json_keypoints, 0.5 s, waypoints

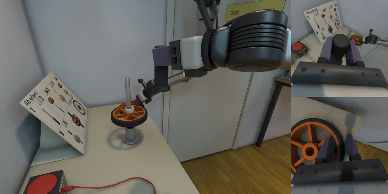R 355 -444 42, 11 -69 -72, -99 -16 0, 32. L 620 41 417, 16 -97 -19, -99 -16 0, 33. Base. Camera 879 304 475, -56 -72 -40, -79 61 -1
{"right": {"points": [341.4, -361.7, 127.7, 380.0, -440.3, 41.7, 329.1, -448.3, 41.6]}, "left": {"points": [601.3, 157.7, 439.8, 594.1, 37.2, 417.0, 646.2, 45.6, 417.0]}, "base": [0.0, 0.0, 0.000]}

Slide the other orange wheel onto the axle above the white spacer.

{"right": {"points": [341.3, -361.8, 118.8, 364.5, -442.7, 32.7, 344.8, -445.8, 32.7]}, "left": {"points": [601.3, 157.9, 439.8, 610.2, 40.0, 417.0, 630.0, 43.2, 417.0]}, "base": [0.1, -0.1, 0.000]}
